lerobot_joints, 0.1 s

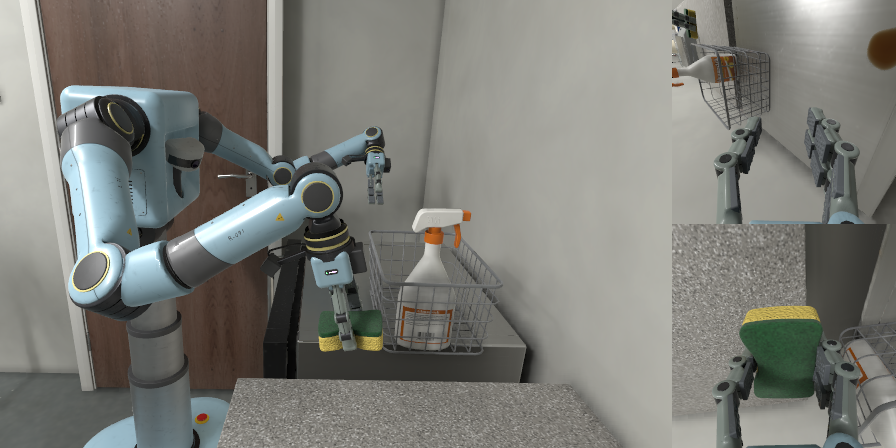R joints 30 49 95 52 -106 10, 503 -493 991, 26 4 -97, 8 100 6, 51. L joints 57 11 60 62 -110 17, 621 161 1053, 0 -77 -64, 0 64 -77, 47. Torso joints 451. Camera 451 -1063 1340, 4 95 -30, 100 -3 4
{"right_j1.pos": 29.7, "right_j2.pos": 48.6, "right_j3.pos": 94.9, "right_j4.pos": 51.6, "right_j5.pos": -105.9, "right_j6.pos": 9.5, "right_grip.pos": 49, "left_j1.pos": 57.5, "left_j2.pos": 10.6, "left_j3.pos": 60.4, "left_j4.pos": 61.5, "left_j5.pos": -110.3, "left_j6.pos": 17.4, "left_grip.pos": 45, "t1.pos": 451.2}

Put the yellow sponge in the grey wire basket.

{"right_j1.pos": 33.3, "right_j2.pos": 47.0, "right_j3.pos": 101.6, "right_j4.pos": 55.2, "right_j5.pos": -107.7, "right_j6.pos": 22.4, "right_grip.pos": 46, "left_j1.pos": 57.4, "left_j2.pos": 10.6, "left_j3.pos": 60.5, "left_j4.pos": 61.5, "left_j5.pos": -110.4, "left_j6.pos": 17.4, "left_grip.pos": 45, "t1.pos": 451.2}
